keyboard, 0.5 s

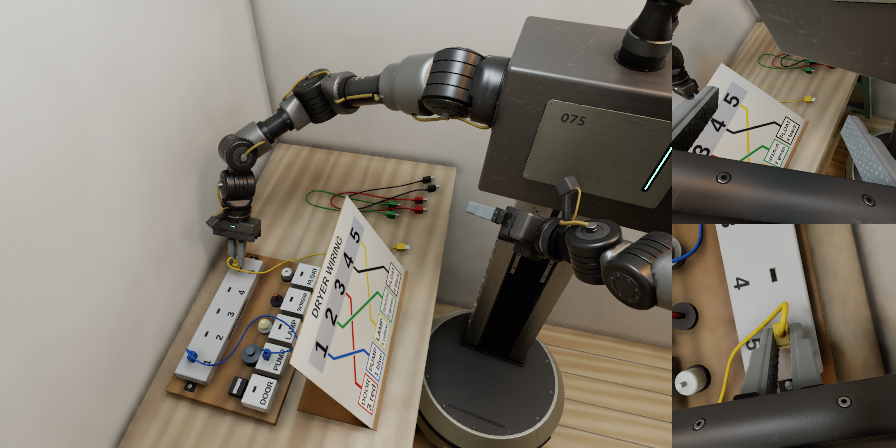R -312 972 703, -14 88 -46, -96 0 29, 12. L 258 671 562, -42 50 76, 82 57 8, 110. Base. Camera 1058, -4 77 64, 100 6 0

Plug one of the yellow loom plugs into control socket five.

R> d1 f4 s3 k1 x12
